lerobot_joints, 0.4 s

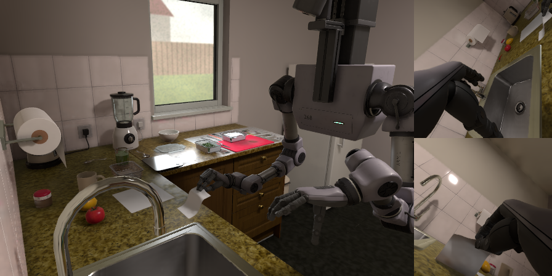R joints -26 1 106 4 26 -3, 438 -280 77, 94 -1 -35, 35 0 94, 0, tips 15 39 125, 21 51 126, 5 49 126, -11 40 62, -27 38 57. L joints 5 12 134 40 -76 -37, 498 195 184, 51 -12 -85, -53 74 -42, 96, tips 15 12 123, 26 -105 124, 5 -106 125, -16 -106 122, -40 -102 103. Torso joints 540. Base. Camera 1010 537 570, -57 -78 -27, -81 59 0
{"right_j1.pos": -25.6, "right_j2.pos": 1.2, "right_j3.pos": 106.5, "right_j4.pos": 3.9, "right_j5.pos": 25.8, "right_j6.pos": -2.9, "right_grip.pos": 0, "right_thumb_x.pos": 14.8, "right_thumb_y.pos": 38.6, "right_thumb_z.pos": 125.4, "right_index_x.pos": 20.7, "right_index_y.pos": 51.1, "right_index_z.pos": 125.9, "right_middle_x.pos": 5.0, "right_middle_y.pos": 48.7, "right_middle_z.pos": 125.8, "right_ring_x.pos": -11.4, "right_ring_y.pos": 40.4, "right_ring_z.pos": 62.5, "right_little_x.pos": -27.1, "right_little_y.pos": 37.8, "right_little_z.pos": 56.9, "left_j1.pos": 4.8, "left_j2.pos": 11.5, "left_j3.pos": 134.0, "left_j4.pos": 40.4, "left_j5.pos": -76.3, "left_j6.pos": -37.2, "left_grip.pos": 100, "left_thumb_x.pos": 15.0, "left_thumb_y.pos": 12.0, "left_thumb_z.pos": 123.1, "left_index_x.pos": 25.9, "left_index_y.pos": -105.5, "left_index_z.pos": 124.4, "left_middle_x.pos": 5.0, "left_middle_y.pos": -106.2, "left_middle_z.pos": 125.3, "left_ring_x.pos": -16.1, "left_ring_y.pos": -106.4, "left_ring_z.pos": 121.7, "left_little_x.pos": -39.7, "left_little_y.pos": -102.0, "left_little_z.pos": 103.2, "t1.pos": 540.1, "forward.pos": 0.0, "left.pos": 0.0, "turn_left.pos": 0.0}

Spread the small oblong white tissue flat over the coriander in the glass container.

{"right_j1.pos": -18.6, "right_j2.pos": 1.6, "right_j3.pos": 114.9, "right_j4.pos": 8.0, "right_j5.pos": 12.9, "right_j6.pos": -6.9, "right_grip.pos": 0, "right_thumb_x.pos": 14.9, "right_thumb_y.pos": 45.0, "right_thumb_z.pos": 123.5, "right_index_x.pos": 20.7, "right_index_y.pos": 46.8, "right_index_z.pos": 124.8, "right_middle_x.pos": 5.0, "right_middle_y.pos": 46.6, "right_middle_z.pos": 124.8, "right_ring_x.pos": -11.3, "right_ring_y.pos": 40.4, "right_ring_z.pos": 63.2, "right_little_x.pos": -27.1, "right_little_y.pos": 37.8, "right_little_z.pos": 56.9, "left_j1.pos": 4.8, "left_j2.pos": 11.6, "left_j3.pos": 134.0, "left_j4.pos": 40.4, "left_j5.pos": -76.3, "left_j6.pos": -37.2, "left_grip.pos": 100, "left_thumb_x.pos": 15.0, "left_thumb_y.pos": 11.9, "left_thumb_z.pos": 123.1, "left_index_x.pos": 25.9, "left_index_y.pos": -105.4, "left_index_z.pos": 124.4, "left_middle_x.pos": 5.0, "left_middle_y.pos": -106.2, "left_middle_z.pos": 125.3, "left_ring_x.pos": -16.1, "left_ring_y.pos": -106.4, "left_ring_z.pos": 121.6, "left_little_x.pos": -39.7, "left_little_y.pos": -102.0, "left_little_z.pos": 103.2, "t1.pos": 540.1, "forward.pos": 0.1, "left.pos": -0.2, "turn_left.pos": 0.0}
